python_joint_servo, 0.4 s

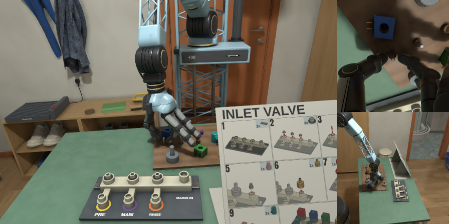R joints 25 43 10 112 -5 26 -81, 648 -164 42, 3 7 -100, 39 92 8, 20, tips 0 -23 176, 30 119 162, 0 20 178, -30 125 157. Torso joints 555. Base. Camera 1335 -63 458, -90 -10 -42, -9 99 -6
arm.servo_j([0.439, 0.748, 0.166, 1.950, -0.086, 0.445, -1.409])
arm.gripper.move(0.020)
arm.move_thumb(0.000, -0.023, 0.176)
arm.move_index(0.030, 0.119, 0.162)
arm.move_middle(0.000, 0.020, 0.178)
arm.move_ring(-0.030, 0.125, 0.157)
torso.move(0.555)
base.move(0.000, 0.000, 0.000)

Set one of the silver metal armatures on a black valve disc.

arm.gripper.move(0.005)
arm.move_thumb(0.000, -0.015, 0.176)
arm.move_index(0.030, 0.125, 0.157)
arm.move_middle(0.000, 0.011, 0.178)
